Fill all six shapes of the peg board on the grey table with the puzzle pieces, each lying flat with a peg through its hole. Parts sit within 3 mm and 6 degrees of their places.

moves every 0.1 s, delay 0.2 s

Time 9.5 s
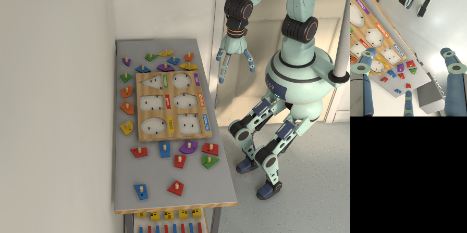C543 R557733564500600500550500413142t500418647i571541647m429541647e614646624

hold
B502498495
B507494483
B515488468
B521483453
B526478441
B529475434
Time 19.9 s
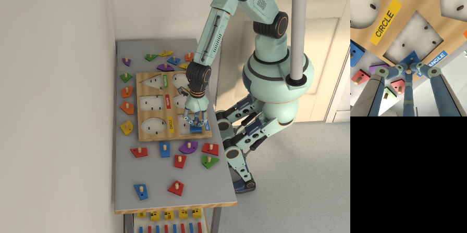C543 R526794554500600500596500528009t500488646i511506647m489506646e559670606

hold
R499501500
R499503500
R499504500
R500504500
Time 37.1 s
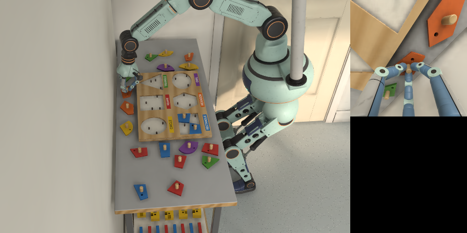C543 R449801618490599499402490481010t500487648i511506648m489506648e527692636

Ri492495494
R500496500m508496496
R500490500i493496496
R500484500
R501479499500499500500
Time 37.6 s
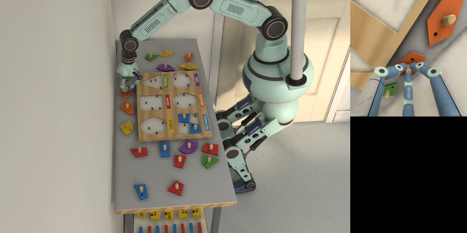C543 R449799618490599499402490481009t500487646i511506647m489506647e528691636

R504479499500496500500
R509480498500490500500
R518485497500481500500
R527491496500472500500
R534495494501464500500
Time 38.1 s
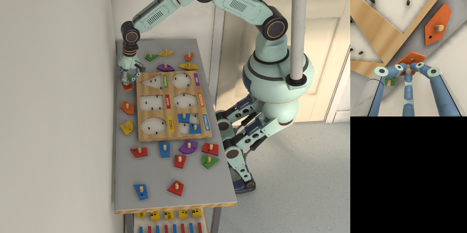C543 R455789617489599497409489460009t500487646i511506647m489506647e533682637

R538498493501458499500
R541500492501455499500
R542501493501455499500
R542500493501455499500
R542500492501455499500
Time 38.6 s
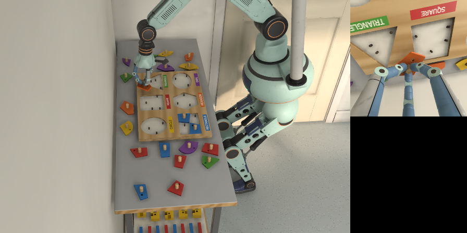C543 R474788613494599492458490410009t500487646i511506647m490506647e543670637

R542500492501455499500
R542500492501454499500
R541500492501455499500
R540500493501456499500
R536502494501460499500
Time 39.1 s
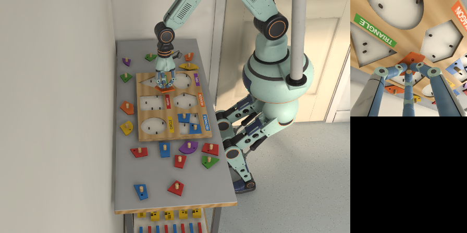C543 R497788608501600492540492409008t500487646i511506647m490506647e552662636

R530504494501467499500
R521508496501478499500
R512512497501487499500
R506512499500493499500
R502509500500498500500
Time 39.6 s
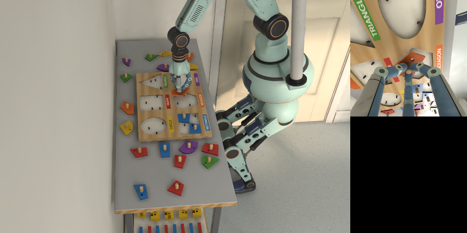C543 R512791605506600496581493441008t500487646i511506647m490506647e555660633

R500505500
hold
hold
hold
R500501500499500500500
R500503500
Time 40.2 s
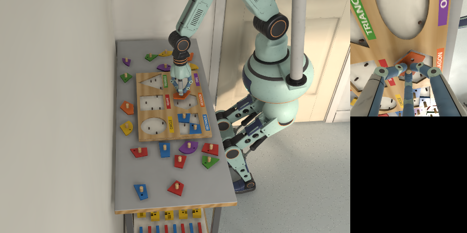C543 R512794605506600496582493443008t500487646i511506647m490506647e554661632

R501505500
R501506500
R500505500
R500504500
R500504500
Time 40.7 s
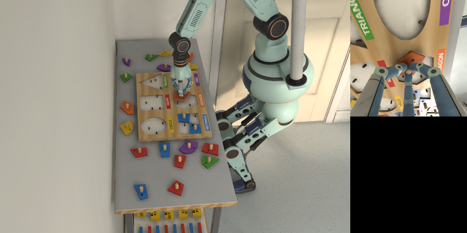C543 R512796605506600495582492443008t500487646i511506647m490506647e552662632

R500504500
R500504500
R499504501
hold
Rm507495496
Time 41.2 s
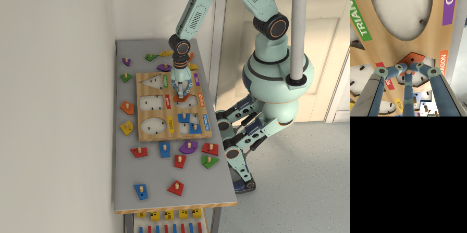C543 R512798605506600495582492443008t500487646i511506647m490506647e551663631

R500501500
hold
Rt500504498i495497497m505496497
Rt500501499i498499499m502499499
Rt500499500i501501500m499501500
Rt500497500i503502500m497502500
Rt500496500i504502500m496502500
hold
Ri502501500
Ri501501500m499501500
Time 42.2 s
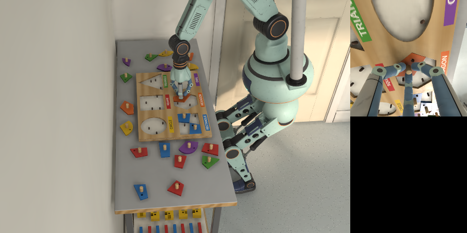C543 R512798605506600495582492443018t500483646i515508647m485508647e551664632

R500499500t500499500
R500495500
R500490500t500495500i504503500m495503500
R500484500
R501480501500501499500i504502500
R501482506500503500500
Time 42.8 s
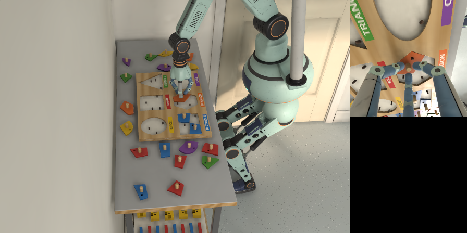C543 R512794605506600495582492443026t500479646i518511647m482511647e553661633

R501488514500505500500
R501494528500509500500
R502498542501514500500
R504500555502518500500
R505500562502520500500
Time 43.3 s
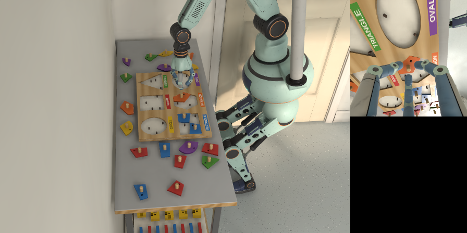C543 R513789617505600494573492432030t500478646i520511647m480512647e558656639

R505500565502522500500
R505500565503522500500
R504500566503522500500
R504500567503522500500
R505500566503522501500
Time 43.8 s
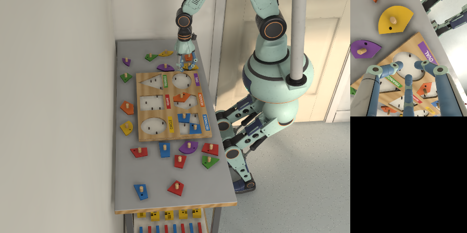C543 R516789652503600495540495408030t500478646i520511647m480512647e562653652

R505500565503522501500
R504500558503519501500
R503501548503516501500
R502501533502511500500
R501500520502507500500
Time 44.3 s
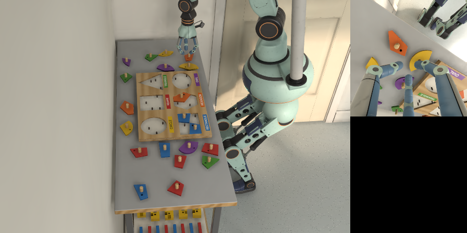C543 R519789684500600498504498400030t500478646i520511647m480512647e562653663

R500500510
R500500503
hold
hold
R503507502
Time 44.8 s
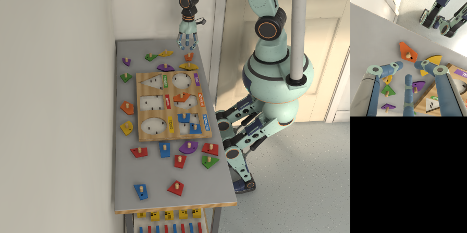C543 R520789689500600500497500400030t500478646i520511647m480512647e562654665

R506514504
R506517505
R506517504501500499500t500504500i496498500m504498500
R504517502t500503499i496498498m505497498
R501516500500500500500t500503500i497498500m503498500
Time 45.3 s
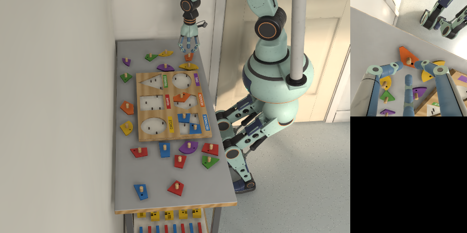C543 R523795691500600500498500400028t500479646i519511647m481511647e558657668

R500512500t500502500i497498499m503498499
R500508500t500503501i498499501m502499501
Rt500504501i497498501m503498501
Rt500504500i497498500m503498500
Rt500505500i496497500m505497500
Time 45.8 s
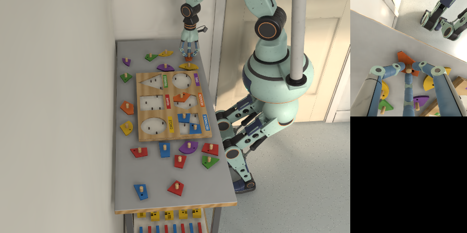C543 R523801691501600500498500400018t500484647i515509647m485508647e554660670

Rt500505500i495497500m505497500
Rt500505500m504498500
Rt500502498i497499498m503498498
Rt500505496i493496495m507496495
hold
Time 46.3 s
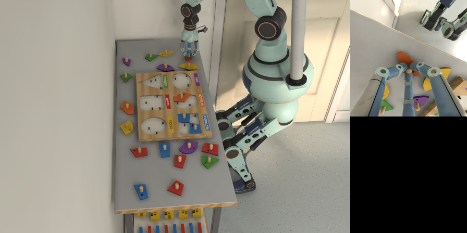C543 R523801691500600500498500400010t500488647i512506647m489506648e554660670

R500496500
R500490500t500505498
R500484500
R500480499500501500500
R499479494500503500500
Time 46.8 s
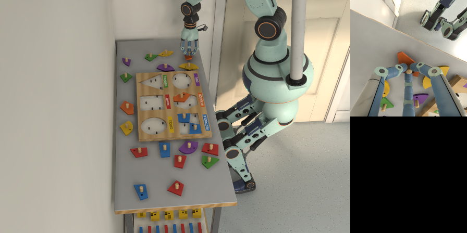C543 R523797691500600500498500400009t500488646i511506646m489506646e557658668

R499480485500507500500
R497485471500515500500
R496490458500522500500
R495496446500527500500
R494499437499532500500
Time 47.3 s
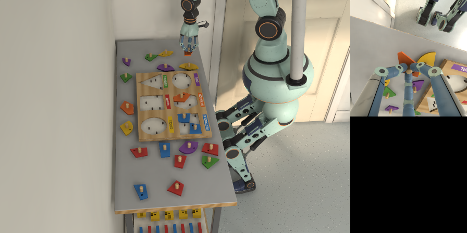C543 R521788679500600501476501403009t500488646i511506646m489506646e564652660

R494500433499534500500
R494500433499535500500
R494500434499535500500
R494501433498535500500
R494501433498534501500
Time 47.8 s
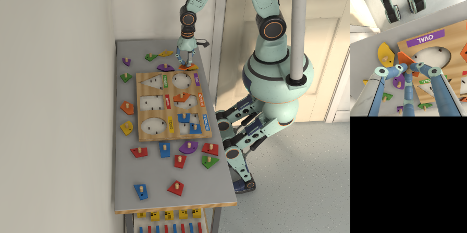C543 R517787644501600501423501436009t500488646i511506646m489506646e564652648

R493501433499535501500
R493500432499535500500
R494501434498534500500
R495502442498530500500
R496504451498525500500
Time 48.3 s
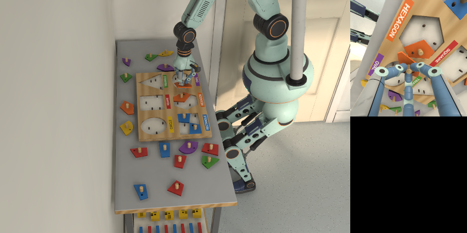C543 R513788608500600501400500495009t500488646i511506646m489506646e560656634

R496509466499518500500
R498513479499511500500
R499513490499505501500
R499509497
R500505500499500500500
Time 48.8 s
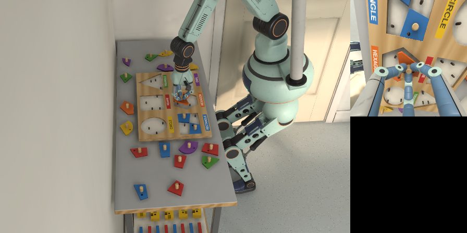C543 R511792592500600500403500524009t500488646i511506646m489506646e555662625

hold
hold
hold
R500501501
R500503501
R500504501
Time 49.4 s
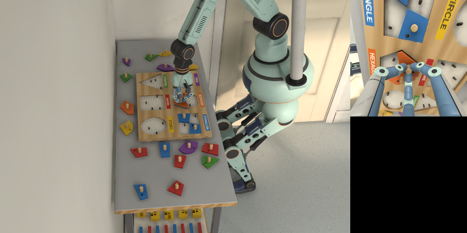C543 R511794592500600499403500524009t500488646i511506646m489506646e554663625

R500504500
R500504500
R500504500500501500500
R500504500
R500504500
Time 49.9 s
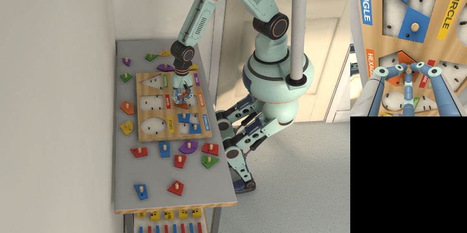C543 R511796592500600500403500525009t500488646i511506646m489506646e553664625

R500504499
R500504499
hold
hold
hold
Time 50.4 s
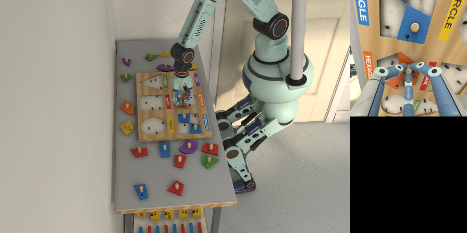C543 R511798592500600499403500525009t500488646i511506646m489506646e552665624

Rt500502499i497498499m503498499
Rt500500499i499500500m501500500
Rt500498500i502501500m498501500
Rt500496500i504502500m496502500
hold
Ri502501500
